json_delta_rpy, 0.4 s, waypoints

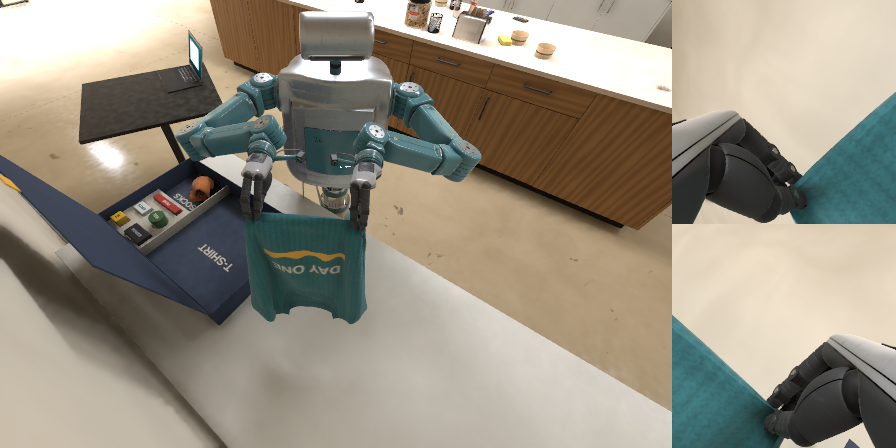R 620 -112 476, 74 0 -67, 67 0 74, 0, tips 13 36 125, 21 51 126, 3 52 126. L 621 109 476, 74 0 -67, -67 -1 -74, 0, tips 15 -35 125, 22 -49 125, 3 -49 127. Base. Camera 1029 100 980, -62 -6 -78, -11 99 1

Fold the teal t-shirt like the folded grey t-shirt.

{"right": {"position": {"x": -0.8, "y": -0.8, "z": 0.6}, "rotation": {"roll": 0.0, "pitch": 0.0, "yaw": -0.1}, "thumb": {"thumb_x": 5.7, "thumb_y": 30.4, "thumb_z": -13.2}, "index": {"index_x": -2.0, "index_y": -19.9, "index_z": -9.9}, "middle": {"middle_x": 1.3, "middle_y": -11.0, "middle_z": -6.0}}, "left": {"position": {"x": -1.1, "y": -0.6, "z": 0.7}, "rotation": {"roll": 0.0, "pitch": -0.1, "yaw": -0.1}, "thumb": {"thumb_x": 3.6, "thumb_y": -32.7, "thumb_z": -14.2}, "index": {"index_x": -3.5, "index_y": 17.9, "index_z": -8.7}, "middle": {"middle_x": 1.9, "middle_y": 12.5, "middle_z": -7.3}}, "base": {"forward": -31.7, "left": -33.5, "turn_left": -13.9}}
